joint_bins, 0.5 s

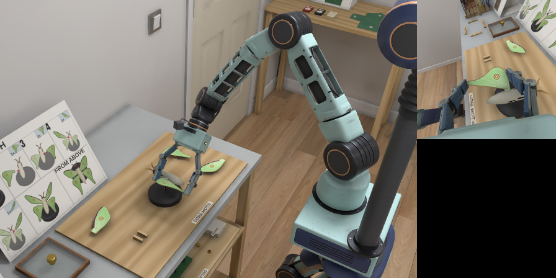R joints 21 41 17 110 49 48 46, 492 143 921, 1 72 -70, 100 -3 -2, 103. Torso joints 369. Base. Camera -106 1053 1920, 37 -70 -60, -86 -50 5

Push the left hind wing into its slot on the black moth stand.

129 129 128 127 128 129 126 168 128 128 128 128
